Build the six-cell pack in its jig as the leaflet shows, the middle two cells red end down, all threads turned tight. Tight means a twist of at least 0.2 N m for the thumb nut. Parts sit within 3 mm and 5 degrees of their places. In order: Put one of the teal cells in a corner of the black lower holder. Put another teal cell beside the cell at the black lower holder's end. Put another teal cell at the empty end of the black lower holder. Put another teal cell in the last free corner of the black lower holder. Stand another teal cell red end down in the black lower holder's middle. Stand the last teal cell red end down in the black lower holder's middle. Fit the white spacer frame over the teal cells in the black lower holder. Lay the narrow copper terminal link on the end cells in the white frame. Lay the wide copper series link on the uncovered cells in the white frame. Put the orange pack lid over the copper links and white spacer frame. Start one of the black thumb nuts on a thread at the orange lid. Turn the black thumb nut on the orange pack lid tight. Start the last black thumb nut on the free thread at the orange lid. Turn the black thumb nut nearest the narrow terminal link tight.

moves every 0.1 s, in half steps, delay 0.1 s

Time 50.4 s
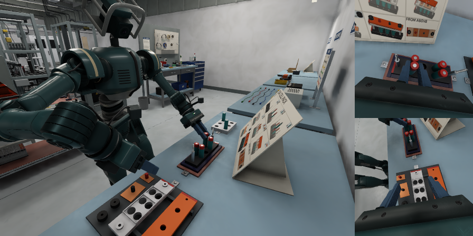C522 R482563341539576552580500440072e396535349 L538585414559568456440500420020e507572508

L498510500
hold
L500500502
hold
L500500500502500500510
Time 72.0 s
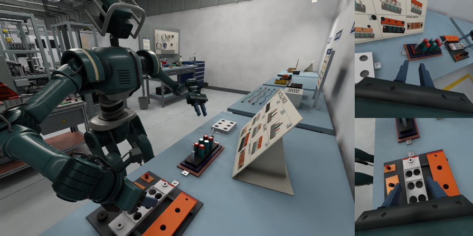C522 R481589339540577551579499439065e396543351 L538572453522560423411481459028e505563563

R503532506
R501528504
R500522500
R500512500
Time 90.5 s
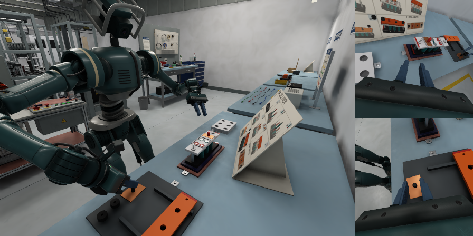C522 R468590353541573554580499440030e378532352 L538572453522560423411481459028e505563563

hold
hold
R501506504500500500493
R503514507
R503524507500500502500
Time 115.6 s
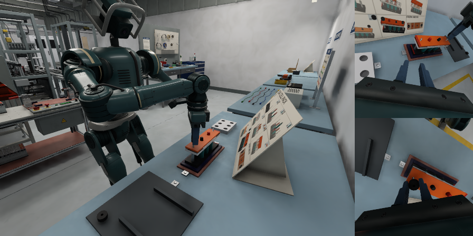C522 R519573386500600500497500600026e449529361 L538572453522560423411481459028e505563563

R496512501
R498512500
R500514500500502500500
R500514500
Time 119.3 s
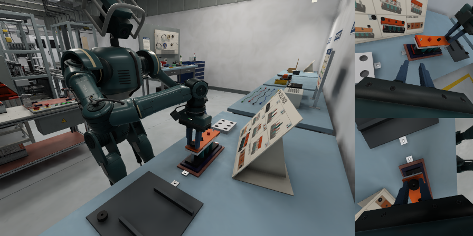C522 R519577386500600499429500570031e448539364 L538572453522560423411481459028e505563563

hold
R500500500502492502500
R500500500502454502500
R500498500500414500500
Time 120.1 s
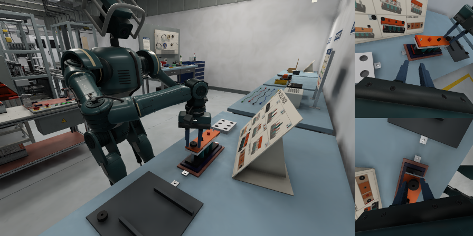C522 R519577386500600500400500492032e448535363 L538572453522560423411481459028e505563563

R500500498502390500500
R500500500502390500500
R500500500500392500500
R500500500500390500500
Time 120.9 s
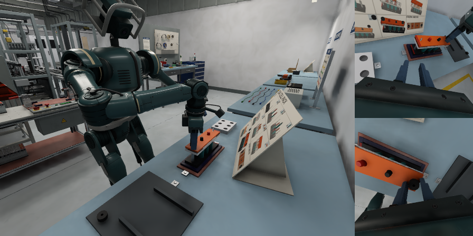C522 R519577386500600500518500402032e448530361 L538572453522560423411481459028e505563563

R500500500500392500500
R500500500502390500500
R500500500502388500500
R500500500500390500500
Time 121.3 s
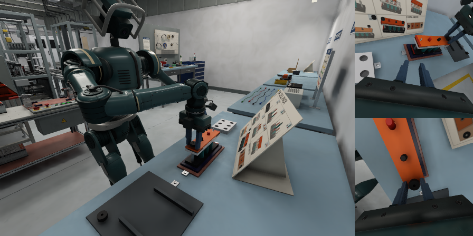C522 R519577386500600500579500439032e448529361 L538572453522560423411481459028e505563563

R500500500500390500500
R500500500502392500500
R500500500502392500500
R500500500500390500500
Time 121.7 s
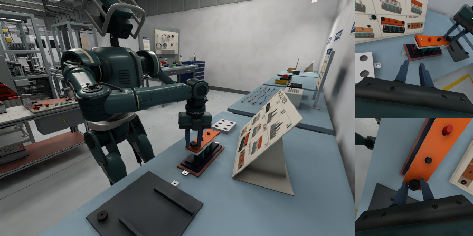C522 R519577386500600500596500527032e448527360 L538572453522560423411481459028e505563563

R500500500500390500500
R500500500502392500500
R500500500502392500500
R500500500500396498500
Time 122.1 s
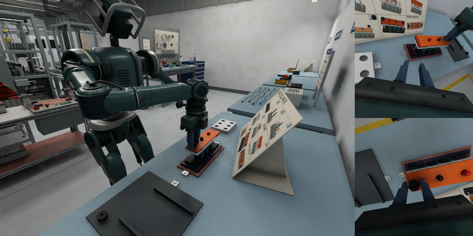C522 R519577386500600500545500590032e448525360 L538572453522560423411481459028e505563563

R500500500500428498500
R500500500500464500500
hold
R500500500500498500500
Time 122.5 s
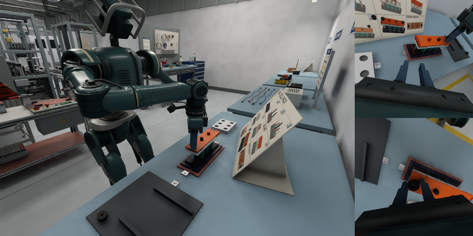C522 R519577386500600500500500600032e448525360 L538572453522560423411481459028e505563563

hold
R500500500500500500482
hold
hold
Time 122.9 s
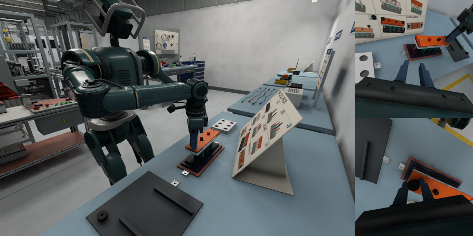C522 R519577386500600500500500600026e448525360 L538572453522560423411481459028e505563563

hold
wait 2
R500500500500546500500
R500500500500592500500
R500500500500608500500
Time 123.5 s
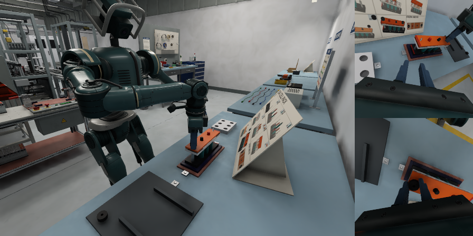C522 R519577386500600500524500597026e448525360 L538572453522560423411481459028e505563563

R500500500500610502500
R500500500500610502500
R500500500498610500500
R500500498498610500500
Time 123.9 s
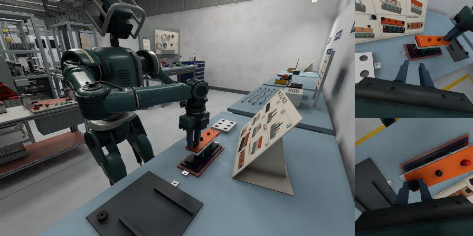C522 R519577386500600500588500548026e448527360 L538572453522560423411481459028e505563563

R498500498498610502500
R498500498498610502500
R498500498500610502500
R498500498500608502500
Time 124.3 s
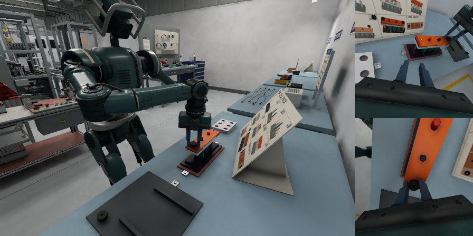C522 R519577386501600500594499467026e448528361 L538572453522560423411481459028e505563563

R498500498498610502500
R498500500498610502500
R498500500500610502500
R496500501500610502500
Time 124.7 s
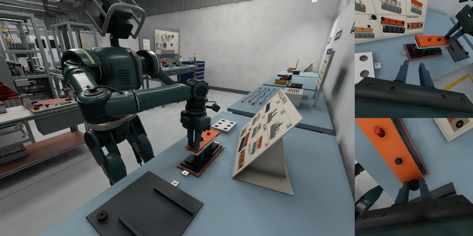C522 R519577386501600500539500408026e448530361 L538572453522560423411481459028e505563563

R496500501500610502500
R496500501500610502500
R496500501500608502500
R496500503500610502500
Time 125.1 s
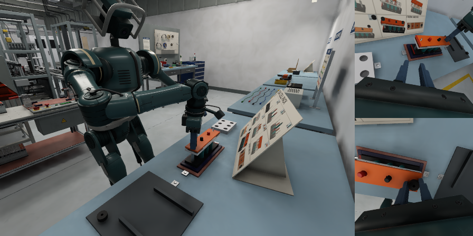C522 R519577386501600500458500409026e448532362 L538572453522560423411481459028e505563563

R496500503500610502500
R498500502500610502500
R498500502500610502500
R498500502500608502500
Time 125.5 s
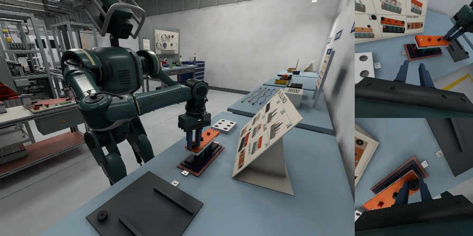C522 R519577385501600500404500471026e448534362 L538572453522560423411481459028e505563563

R498500502500608502500
R498500502500608502500e502520510
R498500502500602502500
R500500502500572502500
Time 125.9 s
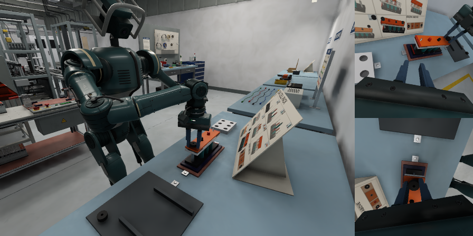C522 R519577385500600500413501550026e448538364 L538572453522560423411481459028e505563563

R500500502500540502510
R500500502500518500506
hold
R500500500
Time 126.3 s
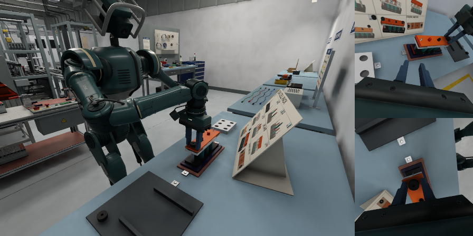C522 R519577386500600499431501572032e448538364 L538572453522560423411481459028e505563563

R500500500502492500500
R500500500502452500500
R500500500500412500500
R500498500500394500500
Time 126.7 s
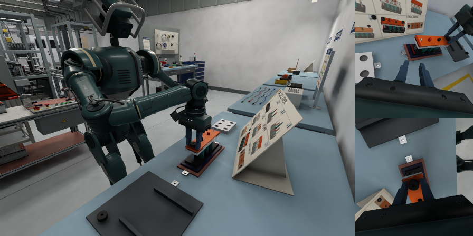C522 R519577386500600500415500553032e448537364 L538572453522560423411481459028e505563563

R500498500500390500500
R500500498500390500500
R500500500500392500500
R500500500500390500500
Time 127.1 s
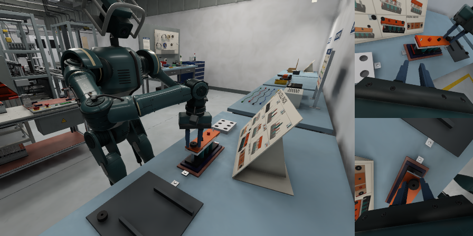C522 R519577386500600500404500473032e448534363 L538572453522560423411481459028e505563563

R500500500502390500500
R500500500502390500500
R500500500500390498500
R500500500500392498500
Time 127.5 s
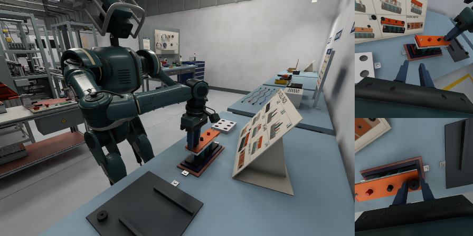C522 R519577386500600500455500411032e448532362 L538572453522560423411481459028e505563563

R500500500502390500500
R500500500502390500500
R500500500500390500500
R500500500500392500500
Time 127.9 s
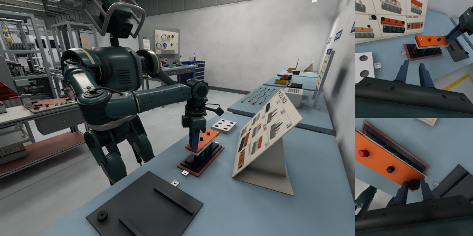C522 R519577386500600500536500407032e448529361 L538572453522560423411481459028e505563563

R500500500500392500500
R500500498502392500500
R500500500502390500500
R500500500500390500500
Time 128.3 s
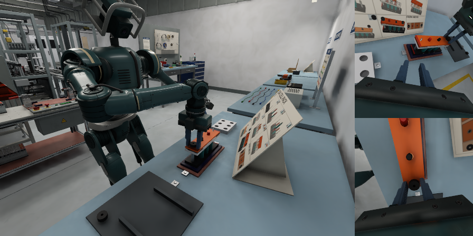C522 R519577386500600500593500463032e448528361 L538572453522560423411481459028e505563563

R500500500500388500500
R500500500502392500500
R500500500502392500500
R500500500500392500500
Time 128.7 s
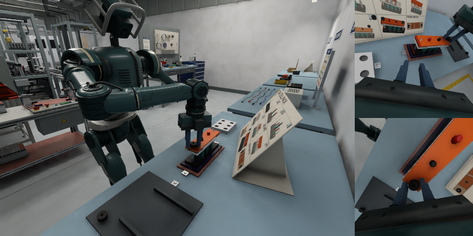C522 R519577386500600500589500545032e448526360 L538572453522560423411481459028e505563563

R500500500500390500500
R500500500502392500500
R500500500502396500500
R500500500500428498500
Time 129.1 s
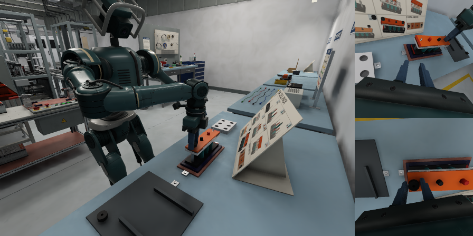C522 R519577386500600500527500596032e448525360 L538572453522560423411481459028e505563563

R500500500500464500500
R500500500500486500500
hold
hold
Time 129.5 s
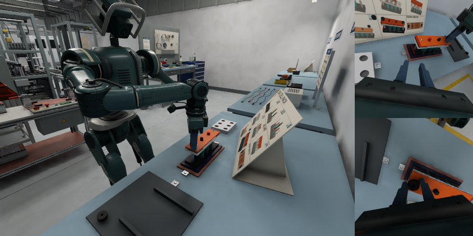C522 R519577386500600500501500600032e448525360 L538572453522560423411481459028e505563563

R498500500500500500482
hold
R500500500
hold
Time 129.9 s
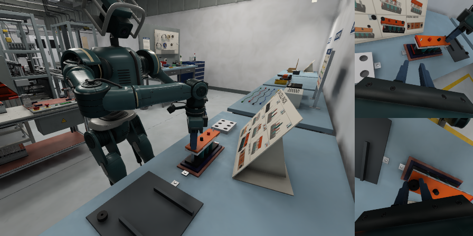C522 R519577386500600500501500600026e448525360 L538572453522560423411481459028e505563563

hold
hold
R500500502500546500500
R500500502500594502500
R500500500500608502500
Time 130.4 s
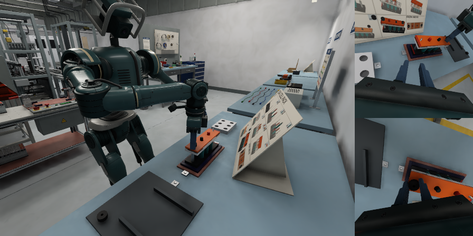C522 R519577386500600500535500594026e448525360 L538572453522560423411481459028e505563563

R500500500500610500500
R500500500498610500500
R500500500498610500500
R500500500498610500500
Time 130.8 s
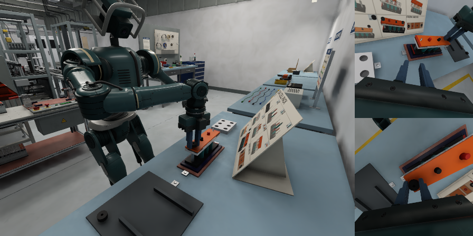C522 R519577386500600500593500537026e448526360 L538572453522560423411481459028e505563563

R500500500500608502500
R498500500500608502500
R498500500498610502500
R498500500498610502500
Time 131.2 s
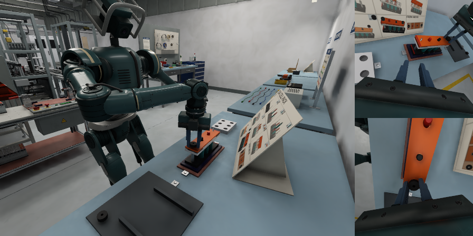C522 R519577386500600500590500456026e448528361 L538572453522560423411481459028e505563563

R498500500500610502500
R498500500500610502500
R498500500500608502500
R498500500500610502500
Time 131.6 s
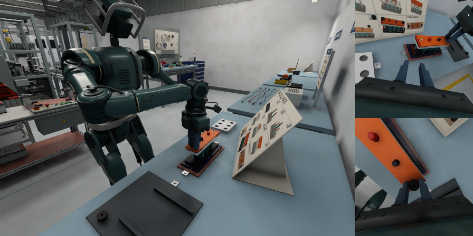C522 R519577386501600500528500404026e448530361 L538572453522560423411481459028e505563563

R496500501500610502500
R496500501500610502500
R496500501500608502500
R496500503500610502500
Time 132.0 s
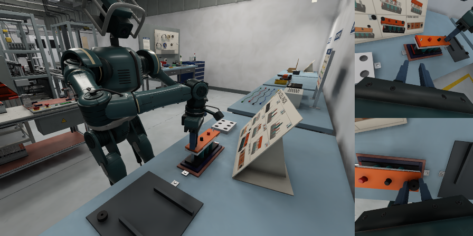C522 R519577385501600500448500415026e448532362 L538572453522560423411481459028e505563563

R498500502500610502500
R498500502500610502500
R498500502500610502500
R498500502500610502500e503518507
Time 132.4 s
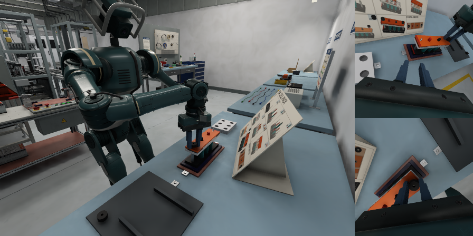C522 R519577385501600500402501483026e448534362 L538572453522560423411481459028e505563563

R498500502500608502500
R498500502500608502500
R498500502500602502500
R500498502500574502500
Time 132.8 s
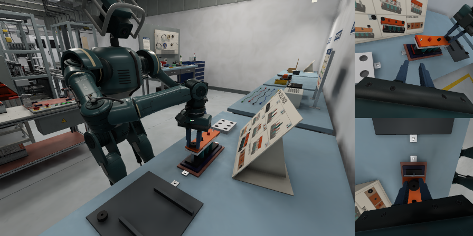C522 R519578385501600500420501559026e448537363 L538572453522560423411481459028e505563563

R500498502500540502510
R500498502500516502506
hold
R500500500
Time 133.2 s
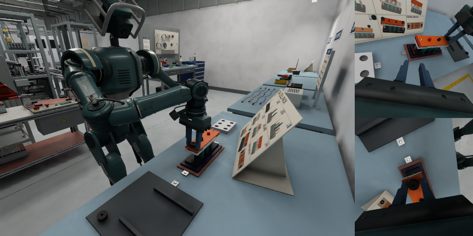C522 R519577386500600500432500573032e449538364 L538572453522560423411481459028e505563563

R500500500502492500500
R500500500502454500500
R500500500500412500500
R500500500500394498500
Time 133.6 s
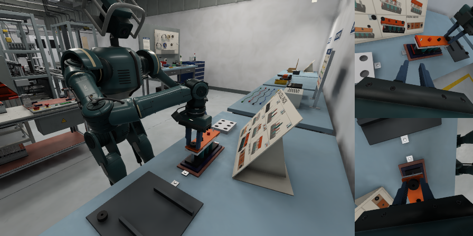C522 R519577386500600500411500546032e449537364 L538572453522560423411481459028e505563563

R500500498500390498500
R500500498500390500500
R500500500500392500500
R500502500500390500500
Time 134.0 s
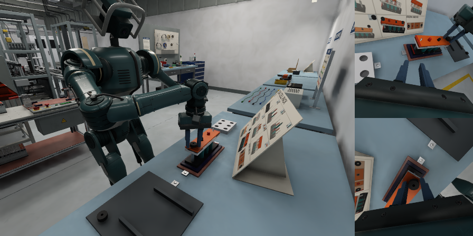C522 R519577386500600500406500465032e448534362 L538572453522560423411481459028e505563563

R500500502502390500500
R500500500502392500500
R500500500500392500500
R500500500500392500500
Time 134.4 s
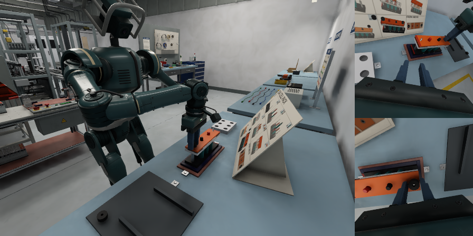C522 R519578386500600500463500407032e448531362 L538572453522560423411481459028e505563563

R500498500502390500500
R500500498502390500500
R500500500500388498500
R500500500500390498500
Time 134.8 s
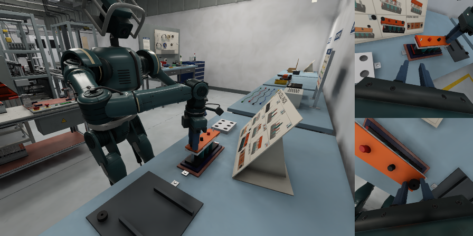C522 R519577386500600500544500410032e448529361 L538572453522560423411481459028e505563563

R500500500500392500500
R500500500502390500500
R500500500502390500500
R500500500500390500500
